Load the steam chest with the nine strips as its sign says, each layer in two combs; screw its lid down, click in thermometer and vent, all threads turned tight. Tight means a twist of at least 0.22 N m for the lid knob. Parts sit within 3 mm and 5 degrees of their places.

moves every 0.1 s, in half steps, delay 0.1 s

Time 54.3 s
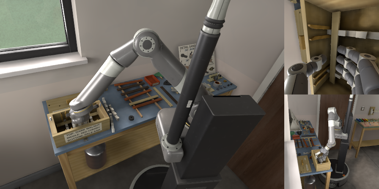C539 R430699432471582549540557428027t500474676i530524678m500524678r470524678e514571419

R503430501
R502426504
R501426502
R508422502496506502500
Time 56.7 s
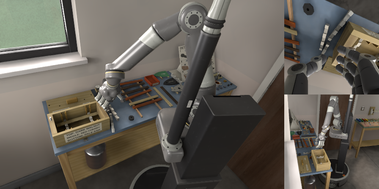C539 R473679448483595528429508430027t500474676i530524678m500524678r470524678e554545423

R538512525488534507500
R538512525487534505500
R537512526488536504500
R535512527488536504500
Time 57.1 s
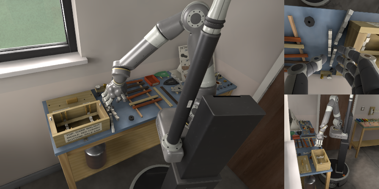C539 R481682453486596523413499451027t500474676i530524678m500524678r470524678e557544424

R538512527488536504500
R538510529489536501500
R536510528489536501500
R534512529490536503500
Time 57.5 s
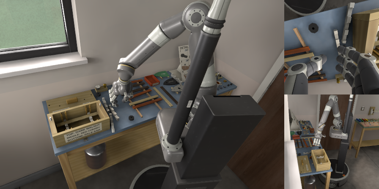C539 R489684459489598518403494477027t500474676i530524678m500524678r470524678e560544426

R535514531490536503500
R533512532489536501500
R533512532489536501500
R533512532491536500500
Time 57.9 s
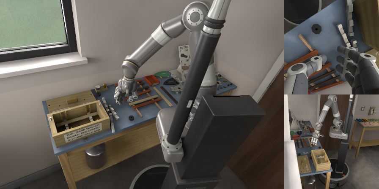C539 R497688467492599512401491509027t500474676i530524678m500524678r470524678e561544431

R533512532491536500500
R532512535490536499500
R531512536492536498500
R532512535492538498500
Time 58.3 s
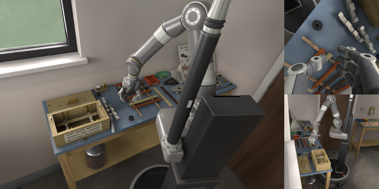C539 R504690473495600508406493533027t500474676i530524678m500524678r470524678e562545434

R531512533493536499500
R532512538495536498500
R531512536494538497500
R531512536493538495500
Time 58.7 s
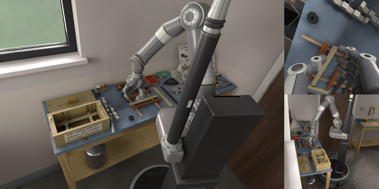C539 R511693481498600503419496559027t500474676i530524678m500524678r470524678e562547439

R531510536494536497500
R532512535494536497500
R529512532494534497500
R524510528495528496500
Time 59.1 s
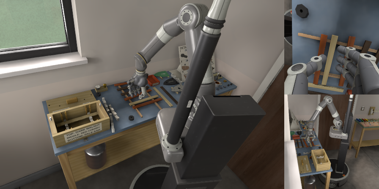C539 R518695488501600498439502579027t500474676i530524678m500524678r470524678e562550445

R518506520498520496500
R510502510499510498500
hold
hold
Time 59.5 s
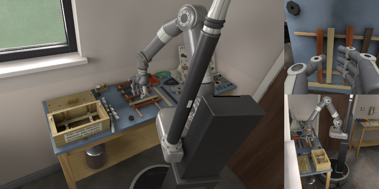C539 R521697492502600495450505586027t500474676i530524678m500524678r470524678e561552448

hold
hold
R519508510t500498500i500502500m500502500r500502500
R536516521
R539526522
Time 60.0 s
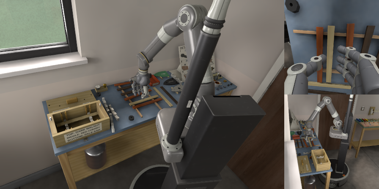C539 R523698493503600496449505586028t500474676i530524678m500525678r470524678e562552448

R532534517
R518538508
R504534503
R501522497
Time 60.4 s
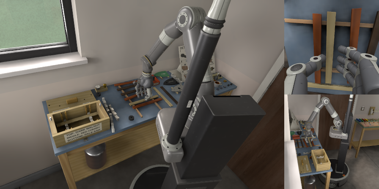C539 R529705496502600495449505586031t500472676i530526678m500526678r470526678e562555454

R503512494503500501500
R505508493
R502508495503500501500
R499506498
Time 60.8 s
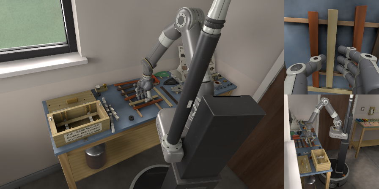C539 R530708495502600496449504586030t500473676i530526678m500526678r470526678e561556455

hold
hold
Rt500504500i500495499m500495499r500496500
Ri500494499m500494499r500495500
Rt500504500i500494500m500494500
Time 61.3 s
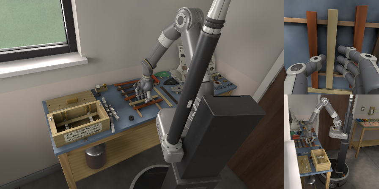C539 R529709495502600497449504586027t500474676i530524678m500524678r470524678e561556455

Rt500504500i500496500m500495500r500495500
Rt500504500i500496500m500496500r500495500
Rt500499500i500495500m500495500r500495500
Rt500501500i500499500m500499500r500500499
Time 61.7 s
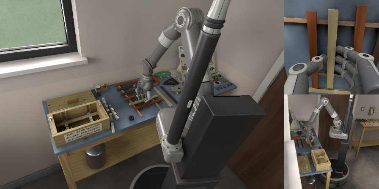C539 R529709495502600497449503586020t500476676i530519678m500519678r470519678e561556455

Rt500504498i500499499m500499499r500499499
Rt500509497i500499499m500498499r500499499
Rt500509497i500498499
Ri500497499m500496499r500497499
R500492500i500496499
